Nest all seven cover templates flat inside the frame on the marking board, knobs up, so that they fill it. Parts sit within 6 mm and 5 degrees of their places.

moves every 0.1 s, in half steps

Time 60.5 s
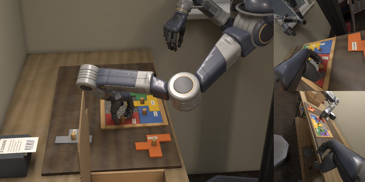C528 R539675675500600500438500421027t515526624i524568626m506568626r490540566l479539560e611672699 L483694564503600508429508430030t515476624i524431626m506430625r490460566l479461559e530645519

Lt500501500m500501500
Lt501497499i500503499m500503499r500500499
Lt500498500i500501500m500501500r499500500
Lt500496500i500502500m500501500
Lt500500501i500499500m500499500r500500501
L501488498t500501500m500499500e495488496
L501470498t500501500
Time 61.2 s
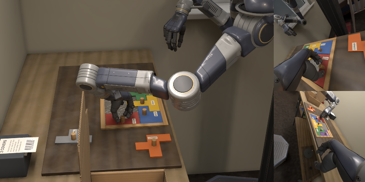C528 R539675675500600500438500421027t515526624i524568626m506568626r490540566l479539560e611672699 L482693564503600508429508430027t515475625i524432625m506432625r490460566l479461559e530644518

L498454496500488500500
L489446491500468500500
L481456485499450502500
L475476480497436500500
L472492481498430499500e537516468
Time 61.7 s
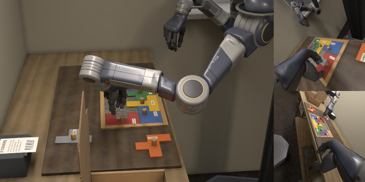C528 R539675675500600500438500421027t515526624i524568626m506568626r490540566l479539560e611672699 L477683560500600507463507407028t515475624i524432625m506432625r490460566l479461559e534644512

L470498480500428500500e540518471
L470500480500428500500e541522476
L472500481498428499500
L472498481497430500500
L472498481497430500500
